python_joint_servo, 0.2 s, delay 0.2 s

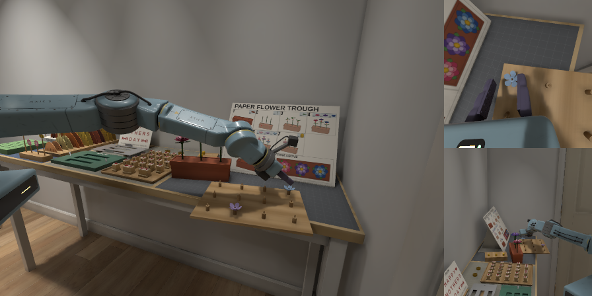R joints -11 86 -63 43 -80 -32 -23, 905 -112 843, 75 -18 -63, -24 -97 0, 39. Torso joints 507. Camera 538 -556 1084, 33 91 -26, 94 -34 2
arm.servo_j([-0.191, 1.495, -1.103, 0.756, -1.401, -0.563, -0.398])
arm.gripper.move(0.039)
torso.move(0.507)

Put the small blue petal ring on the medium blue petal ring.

arm.servo_j([-0.139, 1.570, -1.135, 0.625, -1.448, -0.535, -0.301])
arm.gripper.move(0.042)
